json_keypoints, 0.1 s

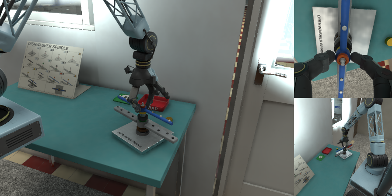R 568 -230 155, 0 0 -100, 99 -17 0, 29, tips 0 -28 176, 30 122 159, 0 25 179, -30 125 157. Camera -197 -793 669, 73 52 -45, 58 -81 1
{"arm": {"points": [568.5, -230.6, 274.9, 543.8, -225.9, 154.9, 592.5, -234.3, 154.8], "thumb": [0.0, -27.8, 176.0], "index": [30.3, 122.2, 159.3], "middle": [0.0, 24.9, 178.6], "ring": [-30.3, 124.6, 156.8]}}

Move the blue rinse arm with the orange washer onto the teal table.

{"arm": {"points": [568.1, -231.5, 280.7, 550.8, -228.1, 160.8, 584.6, -233.9, 160.7], "thumb": [0.0, -22.8, 174.0], "index": [30.3, 123.1, 158.3], "middle": [0.0, 15.9, 175.6], "ring": [-30.3, 122.6, 158.8]}}
